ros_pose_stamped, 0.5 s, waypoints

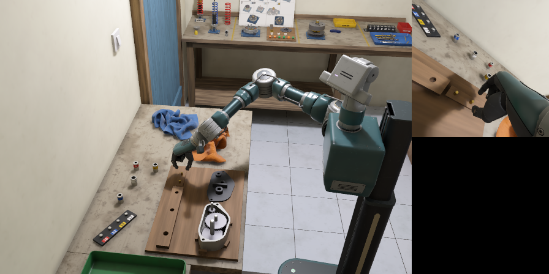R 648 -69 61, 5 0 -100, 100 5 5, 16, tips 15 25 124, 15 68 125, 6 43 74, -10 40 66, -21 39 60. Base. Camera 273 1161 1128, 18 -79 -58, -98 -21 -1
pose: {position: {x: 0.6482, y: -0.0691, z: 0.0606}, orientation: {x: 0.687, y: 0.726, z: 0.018, w: 0.018}}
gripper: {position: 0.0161}
thumb: {thumb_x: 0.0147, thumb_y: 0.0247, thumb_z: 0.1245}
index: {index_x: 0.0149, index_y: 0.0684, index_z: 0.1254}
middle: {middle_x: 0.0062, middle_y: 0.0434, middle_z: 0.0741}
ring: {ring_x: -0.0098, ring_y: 0.0399, ring_z: 0.0658}
little: {little_x: -0.0215, little_y: 0.0388, little_z: 0.0598}
base: {forward: 0.0000, left: 0.0000, turn_left: 0.000}

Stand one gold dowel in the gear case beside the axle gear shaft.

pose: {position: {x: 0.6501, y: -0.0678, z: 0.0372}, orientation: {x: 0.687, y: 0.726, z: 0.014, w: 0.015}}
gripper: {position: 0.0072}
thumb: {thumb_x: 0.0157, thumb_y: 0.0316, thumb_z: 0.1231}
index: {index_x: 0.0158, index_y: 0.0603, index_z: 0.1241}
middle: {middle_x: 0.0063, middle_y: 0.0437, middle_z: 0.0727}
ring: {ring_x: -0.0099, ring_y: 0.0407, ring_z: 0.0650}
little: {little_x: -0.0211, little_y: 0.0393, little_z: 0.0595}
